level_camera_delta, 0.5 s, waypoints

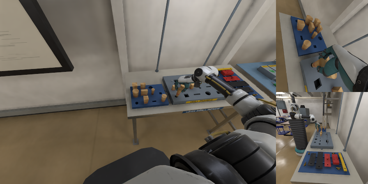R 306 569 520, 1 100 0, -78 1 63, 23, tips 15 27 124, 23 64 125, 6 65 125, -10 43 56, -22 42 51. Base. Head -23 49. Camera 672, 0 75 66, 100 0 0

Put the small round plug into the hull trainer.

R498527504501500498485t502522493i498488496m500490496r500500500l500500500 B500500500 E501500
